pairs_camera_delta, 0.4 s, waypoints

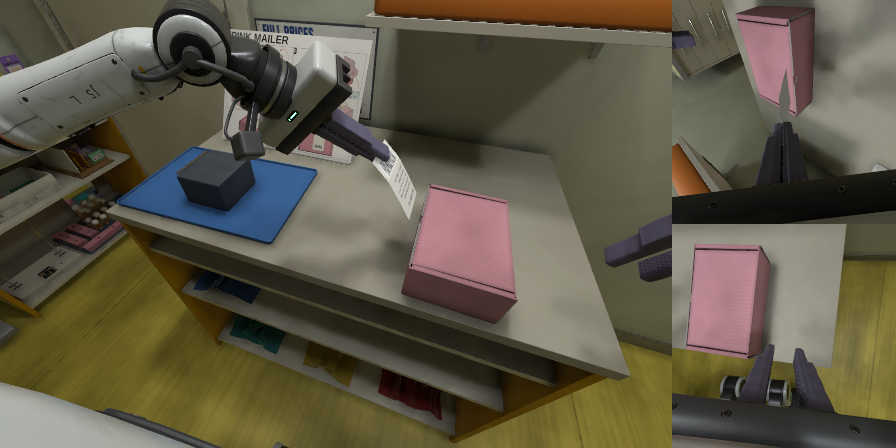R 344 43 310, -11 49 86, 90 41 -13, 28. L 65 -107 410, 76 25 60, -65 34 68, 0. Base. Head 16 45. Camera 1218, 0 -71 -71

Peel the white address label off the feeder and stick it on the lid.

R: position x=+0 y=+0 z=+0 rotation rx=+0.0 ry=-0.1 rz=+0.0 | L: position x=+89 y=+33 z=-23 rotation rx=+0.0 ry=+0.1 rz=-0.1 grip=-1 | head pan=-0.1 tilt=+0.0
